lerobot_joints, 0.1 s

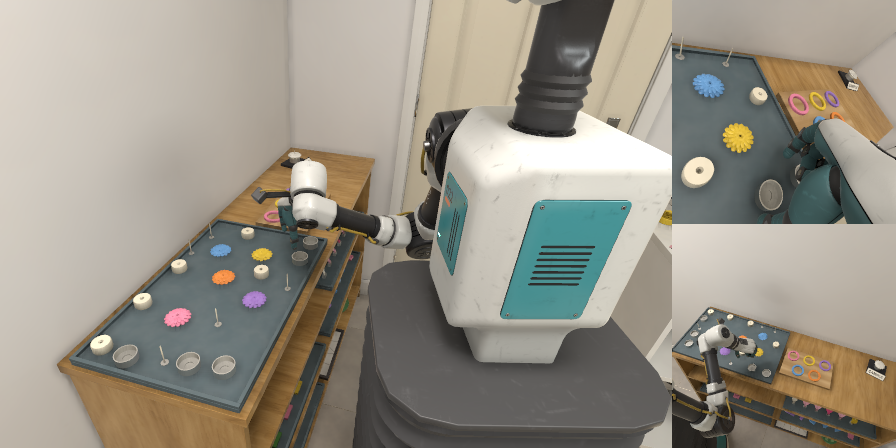R joints -7 30 131 -7 -110 73, 327 -405 113, 1 -1 -100, 38 -93 1, 45, tips 15 5 124, 16 87 125, 6 44 74, -10 40 66, -21 39 60. Torso joints 358. Base. Camera 234 415 650, -3 -85 -52, -100 1 4
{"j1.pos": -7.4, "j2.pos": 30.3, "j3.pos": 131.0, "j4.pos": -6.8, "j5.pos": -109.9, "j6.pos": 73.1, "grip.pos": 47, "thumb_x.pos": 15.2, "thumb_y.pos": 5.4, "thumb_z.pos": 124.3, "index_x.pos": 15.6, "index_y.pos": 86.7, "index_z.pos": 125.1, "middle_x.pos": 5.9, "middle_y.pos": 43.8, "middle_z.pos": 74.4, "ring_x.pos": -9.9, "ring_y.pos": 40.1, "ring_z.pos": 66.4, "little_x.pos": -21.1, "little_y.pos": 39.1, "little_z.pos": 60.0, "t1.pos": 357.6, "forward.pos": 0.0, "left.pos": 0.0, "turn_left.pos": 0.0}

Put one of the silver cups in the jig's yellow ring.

{"j1.pos": -11.7, "j2.pos": 33.8, "j3.pos": 129.6, "j4.pos": -5.6, "j5.pos": -110.0, "j6.pos": 83.0, "grip.pos": 33, "thumb_x.pos": 15.3, "thumb_y.pos": 14.7, "thumb_z.pos": 124.4, "index_x.pos": 15.6, "index_y.pos": 77.7, "index_z.pos": 125.1, "middle_x.pos": 5.9, "middle_y.pos": 43.8, "middle_z.pos": 74.3, "ring_x.pos": -9.9, "ring_y.pos": 40.1, "ring_z.pos": 65.4, "little_x.pos": -21.1, "little_y.pos": 39.1, "little_z.pos": 59.0, "t1.pos": 357.6, "forward.pos": 0.0, "left.pos": 0.0, "turn_left.pos": 0.0}
